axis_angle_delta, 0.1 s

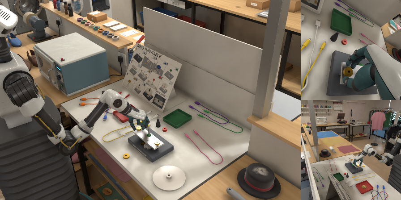R 484 -271 949, 0 -1 -100, 97 -23 0, 28, tips 15 25 124, 24 67 125, 7 68 126, -10 41 59, -22 41 53. Camera -84 -1423 1955, 41 73 -55, 86 -51 -5

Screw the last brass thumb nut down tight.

position: 0.0 0.0 0.0; rotation: 0.02 0.00 1.00 25.6; gripper: 2.8; thumb: 0.0 0.1 0.0; index: 0.0 0.1 0.0; middle: 0.0 0.1 0.0; ring: 0.0 0.0 0.2; little: 0.1 -0.1 0.3
